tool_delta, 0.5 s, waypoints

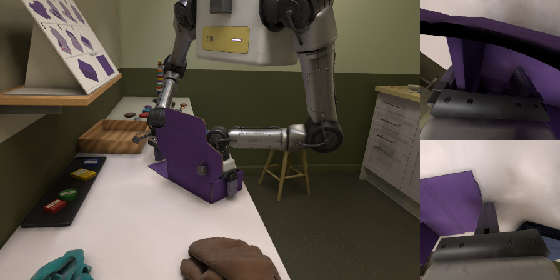R -194 489 1163, -1 100 0, -69 -1 72, 0. L 57 485 902, 11 99 -12, -69 16 71, 89. Base. Camera 507, 1 33 94, 100 -4 0

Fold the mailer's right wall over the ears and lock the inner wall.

R500507500500500500500 L500500510505500500501 B500500501
